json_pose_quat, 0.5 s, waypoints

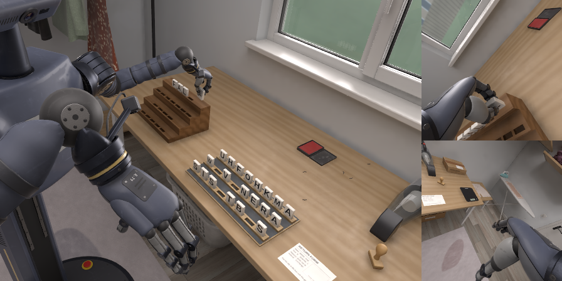R 513 -203 1225, 0 0 -100, 100 0 0, 96, tips 15 -12 123, 21 106 124, 4 106 125, -13 107 122, -28 104 102. L 208 748 972, -13 12 -98, -53 -85 -3, 7, tips 15 -35 124, 24 -57 125, 6 -57 126, -10 -43 56, -22 -42 51. Base. Camera 680 -490 1646, -26 78 -58, 93 36 8
{"right": {"position": [0.513, -0.203, 1.225], "rotation": [0.001, -0.708, -0.707, 0.000], "gripper": 0.096, "thumb": [0.015, -0.012, 0.123], "index": [0.021, 0.106, 0.124], "middle": [0.004, 0.106, 0.125], "ring": [-0.013, 0.107, 0.122], "little": [-0.028, 0.104, 0.102]}, "left": {"position": [0.208, 0.748, 0.972], "rotation": [0.038, -0.957, 0.276, 0.078], "gripper": 0.007, "thumb": [0.015, -0.035, 0.124], "index": [0.024, -0.057, 0.125], "middle": [0.006, -0.057, 0.126], "ring": [-0.010, -0.043, 0.056], "little": [-0.022, -0.042, 0.051]}, "base": [0.000, 0.000, 0.000]}

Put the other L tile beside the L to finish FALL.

{"left": {"position": [0.138, 0.791, 0.960], "rotation": [0.038, -0.957, 0.276, 0.087], "gripper": 0.000, "thumb": [0.017, -0.050, 0.120], "index": [0.023, -0.050, 0.123], "middle": [0.005, -0.050, 0.122], "little": [-0.021, -0.042, 0.051]}}
